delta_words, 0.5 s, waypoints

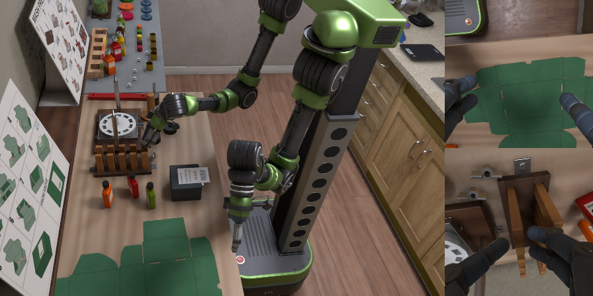R -203 1048 1097, -47 87 -17, 17 -10 -98, 20, tips 0 -19 145, 12 18 147, -12 18 147. L 116 907 617, 0 100 0, -2 0 -100, 90, tips 0 54 145, 12 -53 147, -12 -53 147. Base. Camera 1170, 6 69 72, 100 -9 0

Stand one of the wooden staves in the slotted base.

R down 22 near 1 tipaway 0 close 12t500507500i500493500m500494500 L right 0 ccw 1 close 1t500500500i500500499m500500499 B500500500
